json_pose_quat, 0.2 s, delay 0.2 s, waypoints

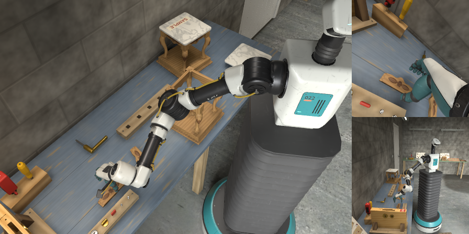R 223 -703 88, 0 0 -100, -49 -87 0, 75, tips 15 2 124, 21 92 126, 4 92 125, -13 92 122, -27 90 109. Base. Camera 751 -346 1268, -61 -8 -79, -14 99 0
{"arm": {"position": [0.223, -0.703, 0.088], "rotation": [0.002, 0.967, -0.255, 0.000], "gripper": 0.075, "thumb": [0.015, 0.002, 0.124], "index": [0.021, 0.092, 0.126], "middle": [0.004, 0.092, 0.125], "ring": [-0.013, 0.092, 0.122], "little": [-0.027, 0.090, 0.109]}, "base": [0.000, 0.000, 0.000]}

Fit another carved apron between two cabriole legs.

{"arm": {"position": [0.223, -0.705, 0.058], "rotation": [-0.002, 0.968, -0.252, -0.001], "index": [0.021, 0.092, 0.125], "little": [-0.027, 0.093, 0.107]}, "base": [0.000, 0.000, 0.001]}
